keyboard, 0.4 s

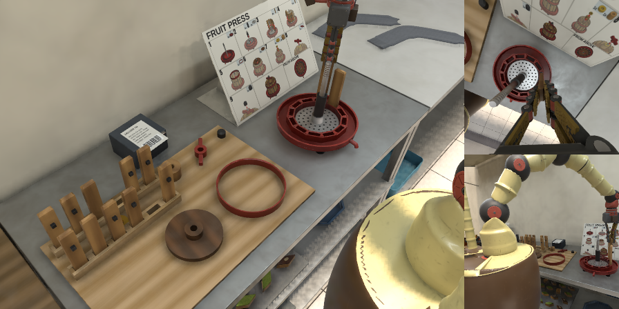R 288 679 1035, 0 100 0, 25 0 97, 11. Base. Camera 884, 1 72 69, 100 -1 0

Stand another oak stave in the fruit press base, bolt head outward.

> f2 s1 x4
